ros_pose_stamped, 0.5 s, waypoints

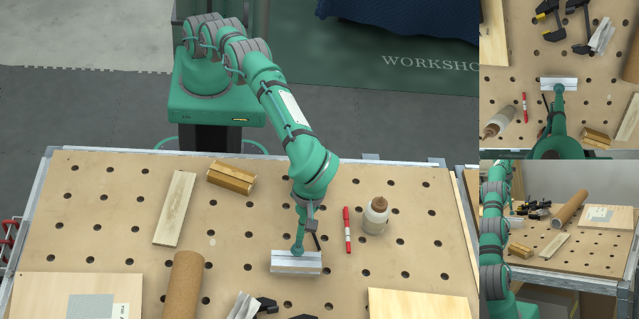R 746 264 76, -1 0 -100, 18 -98 0, 40. Camera 1576 117 1339, -66 0 -75, -3 100 3
pose: {position: {x: 0.7463, y: 0.2641, z: 0.0765}, orientation: {x: 0.996, y: 0.091, z: -0.003, w: 0.002}}
gripper: {position: 0.0400}

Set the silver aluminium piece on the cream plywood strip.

pose: {position: {x: 0.7491, y: 0.2668, z: 0.0747}, orientation: {x: 0.996, y: 0.091, z: -0.001, w: 0.000}}
